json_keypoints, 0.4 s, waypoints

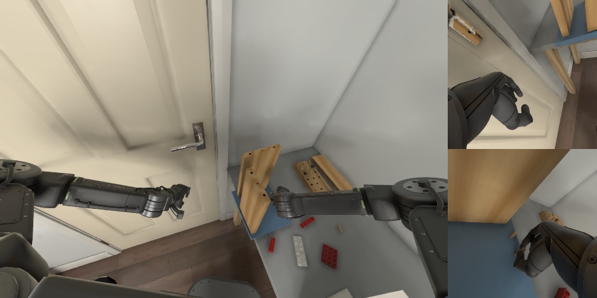R 476 -177 791, 2 2 -100, 94 -35 1, 0, tips 15 29 90, 16 46 92, 6 37 54, -8 36 49, -19 35 44. L 411 208 825, 1 0 -100, -97 24 -1, 10, tips 14 -24 90, 14 -56 92, 6 -36 63, -8 -33 56, -18 -33 50. Base. Camera 133 10 1459, 68 8 -73, 12 -99 0
{"right": {"points": [472.8, -179.2, 910.6, 466.3, -173.1, 790.5, 485.0, -180.2, 790.8], "thumb": [14.8, 29.3, 90.2], "index": [15.9, 45.6, 91.8], "middle": [5.7, 37.5, 54.5], "ring": [-8.5, 35.8, 48.8], "little": [-18.5, 34.8, 44.4]}, "left": {"points": [409.5, 207.6, 944.5, 396.2, 211.2, 824.4, 425.2, 204.0, 824.7], "thumb": [14.2, -23.7, 90.2], "index": [14.3, -56.0, 91.8], "middle": [5.5, -36.4, 62.6], "ring": [-8.3, -33.4, 55.6], "little": [-17.9, -33.0, 50.2]}, "base": [0.0, 0.0, 0.000]}

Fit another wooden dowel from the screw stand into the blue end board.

{"right": {"points": [472.8, -179.1, 908.2, 466.3, -173.0, 788.1, 485.1, -180.1, 788.4], "thumb": [15.5, 35.6, 87.6], "index": [16.7, 39.4, 87.9], "little": [-18.1, 34.8, 43.9]}, "left": {"points": [409.5, 207.3, 944.6, 396.4, 210.9, 824.5, 424.9, 203.9, 824.7], "index": [14.0, -55.9, 91.8], "middle": [5.5, -36.4, 62.8], "ring": [-8.4, -33.3, 55.6], "little": [-17.5, -33.1, 49.6]}}
